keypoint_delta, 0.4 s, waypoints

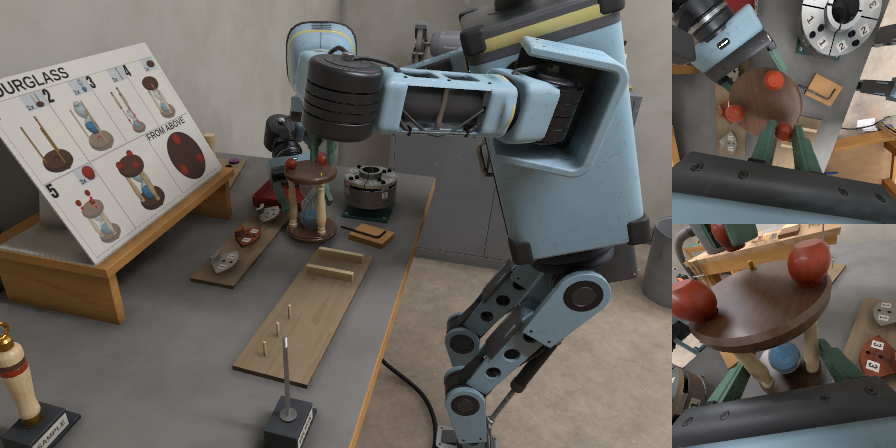R -58 488 1017, 35 48 -80, -92 0 -40, 88. L -25 367 975, -1 100 1, 94 1 -35, 24. Base. Camera 559, 0 47 88, 100 -1 0

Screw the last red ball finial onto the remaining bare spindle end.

R500500500494499497507499503 L500501496492501504508501498 B500500500
